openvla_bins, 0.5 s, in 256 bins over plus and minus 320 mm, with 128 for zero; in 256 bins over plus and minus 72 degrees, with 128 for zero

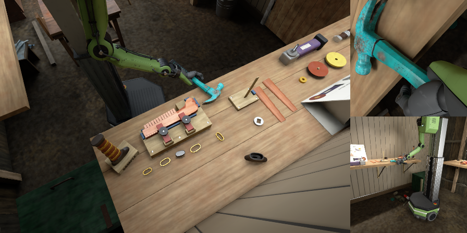R 140 -226 977, 87 -43 22, 20 74 65, 0, tips 36 65 102, 20 39 70, 5 38 71, -10 35 68. Base. Camera 1623, -1 -43 -90

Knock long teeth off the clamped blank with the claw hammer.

128 124 119 128 128 128 0 128 128 128 128 129 127 128 129 127 128 129 127 128 128 128
